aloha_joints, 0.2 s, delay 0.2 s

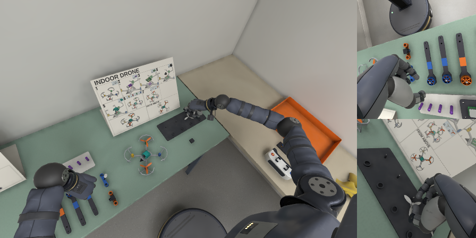R joints 59 56 -70 85 74 -42 -1, 624 -294 41, 6 3 -100, 88 47 7, 5, tips 17 33 106, 18 62 108, 6 43 74, -10 40 66, -22 39 59. L joints 85 55 -87 86 95 -83 -125, 578 329 122, 56 12 -82, 72 42 55, 16, tips 15 -25 124, 15 -69 126, 7 -43 74, -10 -40 66, -21 -39 59. Torso joints 718. Base. Camera 303 214 845, 35 -44 -83, -61 -78 16
[1.479, 0.953, -1.516, 1.507, 1.650, -1.454, -2.176, 0.16, 0.015, -0.025, 0.124, 0.015, -0.069, 0.126, 0.007, -0.043, 0.074, -0.010, -0.040, 0.066, -0.021, -0.039, 0.059, 1.034, 0.973, -1.215, 1.489, 1.298, -0.736, -0.017, 0.05, 0.017, 0.033, 0.106, 0.018, 0.062, 0.108, 0.006, 0.043, 0.074, -0.010, 0.040, 0.066, -0.022, 0.039, 0.059, 0.718, 0.000, 0.000, 0.000]

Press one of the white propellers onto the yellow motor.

[1.479, 0.953, -1.516, 1.507, 1.650, -1.454, -2.175, 0.16, 0.015, -0.025, 0.124, 0.015, -0.068, 0.126, 0.007, -0.043, 0.074, -0.010, -0.041, 0.066, -0.021, -0.039, 0.059, 1.013, 0.949, -1.203, 1.580, 0.911, -0.839, 0.551, 0.05, 0.017, 0.033, 0.106, 0.017, 0.062, 0.108, 0.006, 0.044, 0.073, -0.010, 0.041, 0.066, -0.021, 0.039, 0.059, 0.718, 0.000, 0.000, 0.000]
